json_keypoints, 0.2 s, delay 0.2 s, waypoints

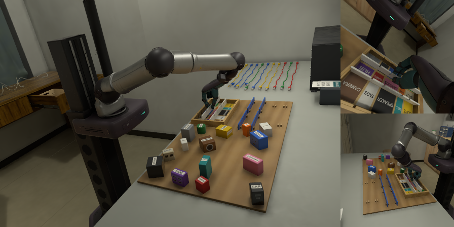R 441 234 831, -5 2 -100, -100 0 5, 0, tips 15 41 125, 24 55 125, 6 55 125, -10 40 61, -20 38 57. Base. Camera 861 -785 1300, -49 77 -40, 87 47 -17
{"arm": {"points": [447.0, 232.3, 951.2, 451.0, 234.1, 830.9, 431.0, 234.1, 831.9], "thumb": [14.9, 40.9, 124.5], "index": [23.8, 54.7, 125.1], "middle": [6.1, 54.7, 125.5], "ring": [-9.6, 40.2, 60.8], "little": [-19.7, 37.5, 57.2]}, "base": [0.0, 0.0, 0.000]}

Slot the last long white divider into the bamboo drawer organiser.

{"arm": {"points": [447.8, 232.1, 939.5, 451.4, 233.9, 819.2, 431.4, 233.9, 820.2], "thumb": [17.0, 58.7, 117.0], "index": [21.8, 46.9, 121.7], "middle": [5.5, 46.0, 120.7], "ring": [-9.7, 40.3, 60.2], "little": [-19.0, 37.4, 57.5]}, "base": [-0.3, 0.7, 0.000]}
